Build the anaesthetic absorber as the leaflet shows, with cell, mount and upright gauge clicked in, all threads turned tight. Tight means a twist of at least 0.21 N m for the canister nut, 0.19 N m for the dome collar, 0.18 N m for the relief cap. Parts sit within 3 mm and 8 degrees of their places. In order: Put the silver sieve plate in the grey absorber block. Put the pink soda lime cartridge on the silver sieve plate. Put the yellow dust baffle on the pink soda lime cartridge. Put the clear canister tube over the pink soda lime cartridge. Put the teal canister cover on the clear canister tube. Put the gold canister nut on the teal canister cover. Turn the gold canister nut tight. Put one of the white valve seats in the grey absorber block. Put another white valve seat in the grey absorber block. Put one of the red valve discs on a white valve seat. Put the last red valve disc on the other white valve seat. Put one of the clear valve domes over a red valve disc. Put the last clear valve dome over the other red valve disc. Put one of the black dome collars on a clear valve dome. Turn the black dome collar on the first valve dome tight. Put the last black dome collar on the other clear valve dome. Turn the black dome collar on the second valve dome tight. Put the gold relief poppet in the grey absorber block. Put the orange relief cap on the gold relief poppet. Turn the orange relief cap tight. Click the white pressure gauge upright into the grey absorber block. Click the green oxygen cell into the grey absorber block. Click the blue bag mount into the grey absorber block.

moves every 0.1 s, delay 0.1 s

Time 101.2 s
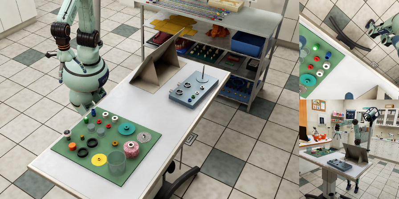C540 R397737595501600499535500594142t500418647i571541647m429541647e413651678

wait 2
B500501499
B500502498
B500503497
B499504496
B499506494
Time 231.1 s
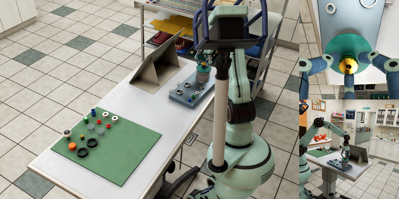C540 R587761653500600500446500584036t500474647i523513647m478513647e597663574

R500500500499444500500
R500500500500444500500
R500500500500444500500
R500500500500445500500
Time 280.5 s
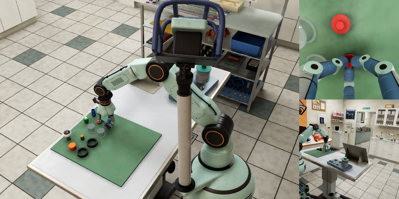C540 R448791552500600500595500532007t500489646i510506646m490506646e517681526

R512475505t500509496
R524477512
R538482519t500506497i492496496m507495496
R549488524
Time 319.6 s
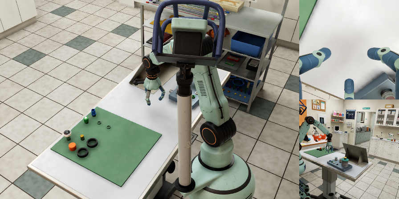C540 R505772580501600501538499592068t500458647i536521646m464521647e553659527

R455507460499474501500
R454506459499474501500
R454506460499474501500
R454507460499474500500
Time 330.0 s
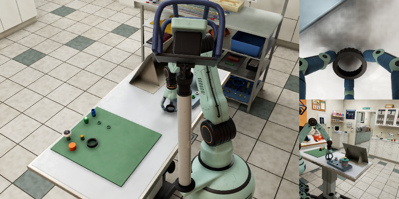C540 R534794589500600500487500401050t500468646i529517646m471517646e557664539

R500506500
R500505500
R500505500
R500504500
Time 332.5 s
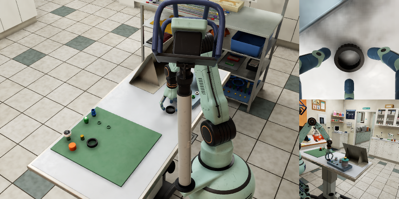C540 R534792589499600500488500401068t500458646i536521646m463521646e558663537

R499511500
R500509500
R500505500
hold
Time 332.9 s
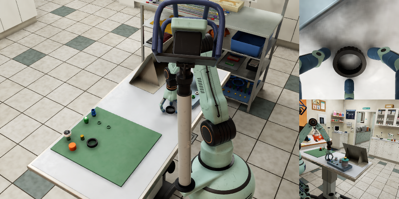C540 R534796589499600500488500401068t500458646i536521646m463521646e557665540

R500500500
hold
Rt500505500i496498500m504497500
hold
Rt500505500i496498500m504497500
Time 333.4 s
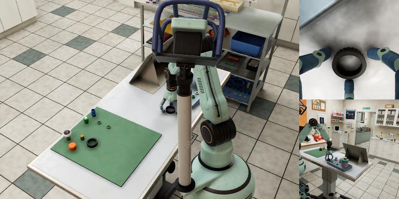C540 R534797589499600500488500401064t500460647i535520647m465520647e557665540

Rt500505500i496498500m504498500
Rt500505500i496498500m504498500
Rt500505500i496498500m504498500
Rt500505500i496497500m504498500
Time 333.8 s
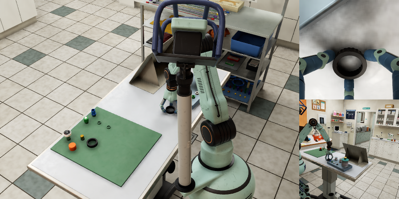C540 R534796589499600500488500401053t500466647i531518647m469518647e557665540

Rt500503499i496498499m504498499
Rt500507498i491494497m510494497
Rt500511496i485491494m515491494
R500498500t500512496i484491494m516491494
R500487500i485492495
R501475502500500499500
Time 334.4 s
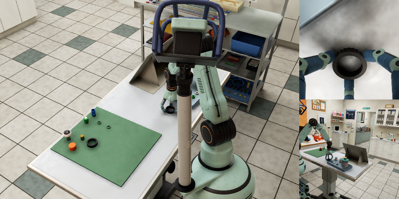C540 R534796589499600500488500401050t500468646i529517646m471517646e557665540

R505462507m515491495
R510454516
R517457530
R523465541
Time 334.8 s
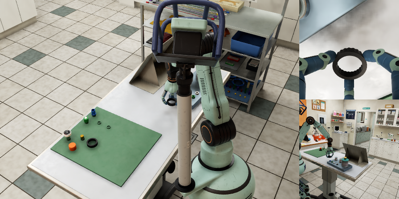C540 R536781592500600501488501401050t500468646i529517646m471517646e561659533

R527474549
R530481552500501500500
R531488554
R531493554
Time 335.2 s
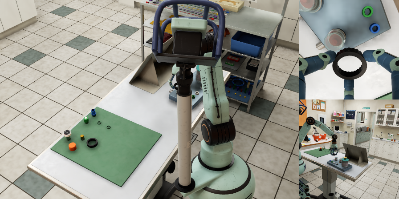C540 R548768612499600500487500401050t500468646i529517646m471517646e566662539

R528501549
R524509542
R516515527
R508517513
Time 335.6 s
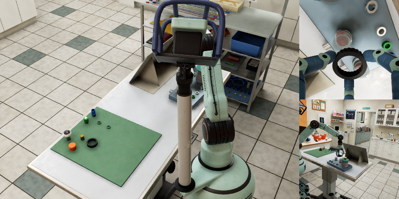C540 R560768633499600500487499401050t500468646i529517646m471517646e569672553

R502512504
hold
R499501500
hold
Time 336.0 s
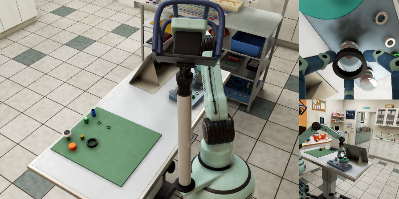C540 R562773637500600500487500401050t500468646i529517646m471517646e570675557

hold
R501502500
R502504501
R501506501
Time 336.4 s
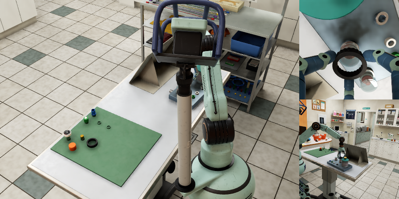C540 R562774637500600500487500401050t500468646i529517646m471517646e570675557

R500505500
R500505500
R500505500
R500506500
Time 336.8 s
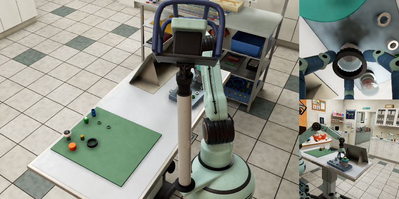C540 R562776637500600500487500401050t500468646i529517646m471517646e570676558

R500506500
R500505500
R500505500
R500506500
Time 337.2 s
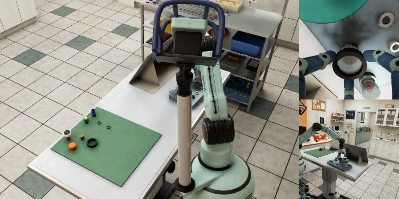C540 R563778637500600500487500401050t500468646i529517646m471517646e570677559

R500506500
R500505500
R500507500
R500500500
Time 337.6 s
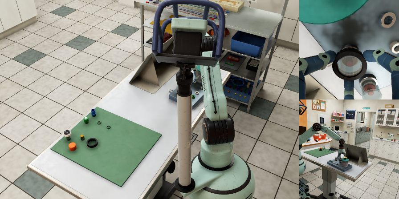C540 R562780637499600500487500401050t500468646i529517646m471517646e569677560

hold
hold
hold
hold
hold
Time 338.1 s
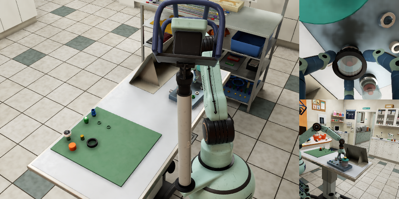C540 R562780637500600500487500401050t500468646i529517646m471517646e569677559

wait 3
R500499500
R500499499
hold
R499499501
hold
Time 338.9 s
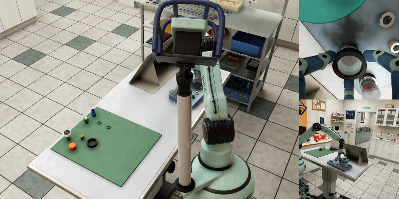C540 R562779637500600500487500401050t500468646i529517646m471517646e569677559

hold
R500501500i485493495m514491495
R500502500
R500502500
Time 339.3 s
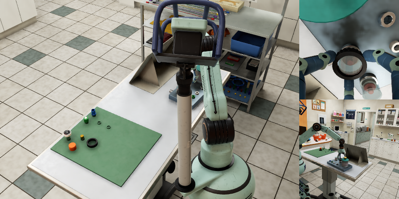C540 R562779637500600500487500401050t500468646i529517646m471517646e569677559

R500502500
hold
R500502501
R500503501
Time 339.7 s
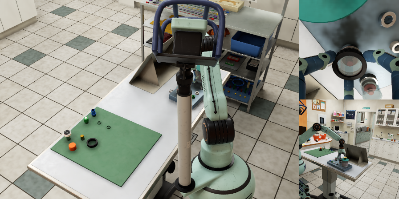C540 R562780637500600500487500401050t500468646i529517646m471516646e569677560

hold
R500501500
R500501500
R500501500500501499500
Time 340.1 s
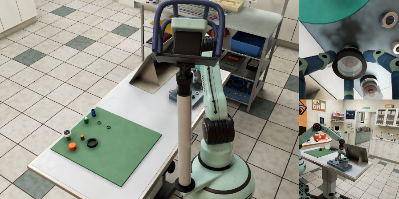C540 R562781637500600500487500401050t500468646i529517646m470516646e569678560

R500501500
R500502500
Rm515492495
R500502500501499499500
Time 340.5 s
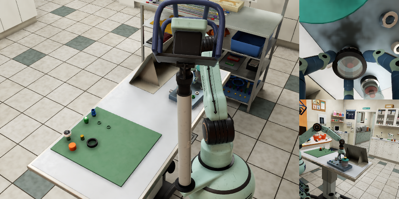C540 R562781637501600500486500401050t500468646i529517646m470516646e569678560

hold
R500501500
R500502500
hold
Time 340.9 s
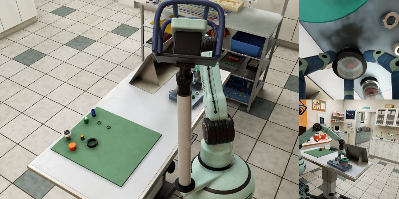C540 R562782637501600501487501401050t500468646i529517646m471516646e569678560

R500502500501500499500
hold
R500501500
R500502500
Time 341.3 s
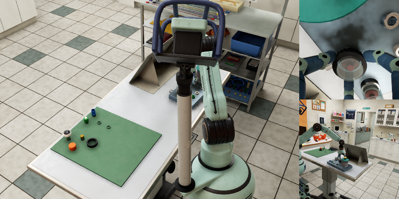C540 R562783637502600502487502401050t500468646i529517646m471516646e569678560

Rt500512496i486492496m515493495
R500502500501500499500
hold
R500501500
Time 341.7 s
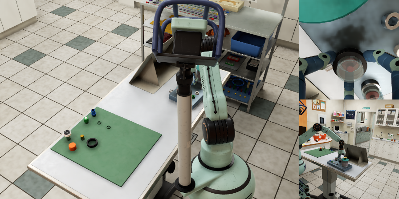C540 R562784637503600503487503401050t500468646i529517646m471517646e568678560

R500502500
hold
R500502500501500499500
R500502500
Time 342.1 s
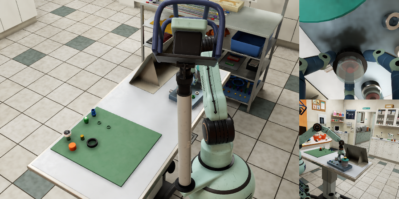C540 R562784637503600503487503401050t500468646i529517646m471517646e568678560

hold
R500502500
Ri485492495m514491495
R500502500
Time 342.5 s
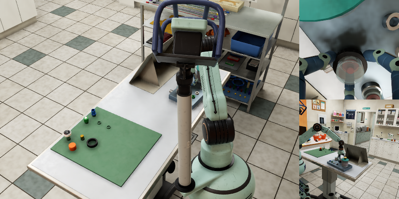C540 R562785637504600504487504401050t500469646i529517646m471518646e568678560

R500503500
hold
R500502501500500499500
hold
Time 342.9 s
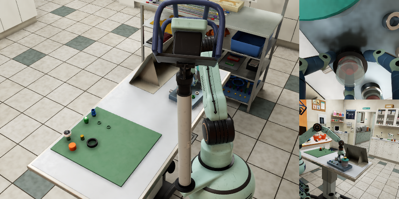C540 R562785637504600503487504401050t500469646i529518646m471518646e568678560

R500502501500500500500
R500503501499500501500
R500503500499500501500
R500503500499500501500
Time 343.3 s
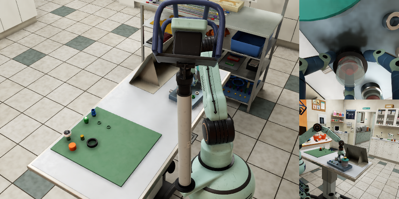C540 R562786637503600503487503401050t500469646i529518646m471517646e568679561

R500502500
R500500500
hold
hold
hold
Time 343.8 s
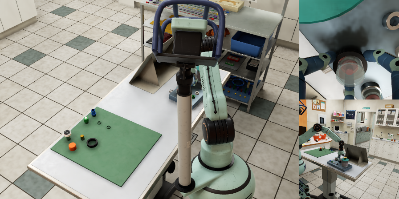C540 R562785637502600502487502401050t500469646i529517646m471517646e568679561

hold
R500501501500522501500
R501501501500543502500
R501501500500551502500t500510497i485493495m513490496
R500501500500552501500
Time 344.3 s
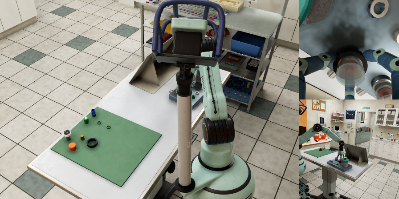C540 R562786637501600501449501414050t500469646i530517646m471518646e569679561

R500501500500552501500
R500501500500552500500
R500501500500552500500
R500501500501552500500
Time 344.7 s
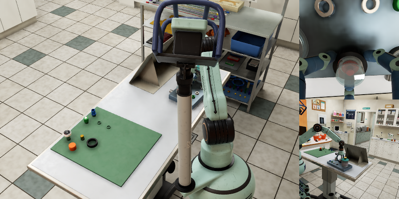C540 R563786637500600500403500476050t500469646i529517646m471517646e569679561

R500501500501552500500
R499501500500552500500
R499501500500552500500
R499501500501553500500
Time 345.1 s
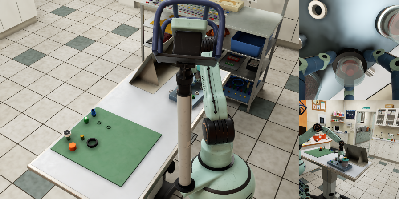C540 R563786636500600500414500551050t500468646i529517646m471517646e569679561

R499501500501552500500
R499501500500552500500
R499501501500552500500
R499501501501552500500
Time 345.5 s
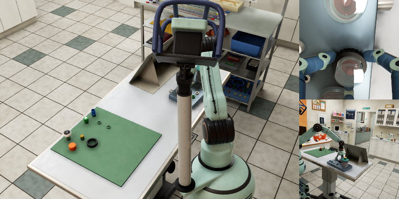C540 R562786636501600500475500597050t500468646i529517646m470516646e569679561

R499501500501552500500i486494496m514492495
R499501501501552500500
R500501501501552500500
R500501501501552500500
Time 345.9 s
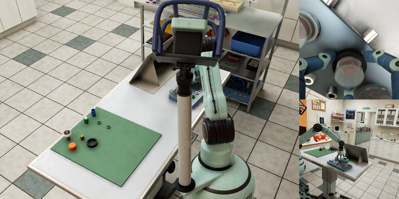C540 R562786636500600500550500587050t500468646i528517646m470516647e569679561

R500501501501552500500
R500501501501552500500
R500501501500552500500
R500501501500553500500
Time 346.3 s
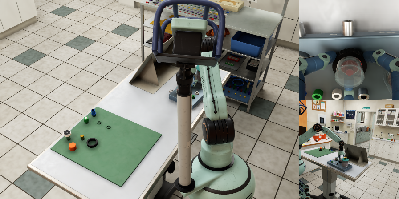C540 R562786637500600500596500527050t500468646i528518646m470517647e569679561

R500501501501553500500
R500501501501552500500
R500501501500552500500
R500501501500552500500
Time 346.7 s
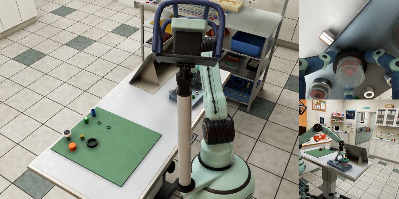C540 R562786637500600500587500451050t500469646i528518646m470517646e569680561

R500501501501552499500
R500501500501548499500t500509497i487492495m515493495
R500501500500530500500
R500501501500511500500
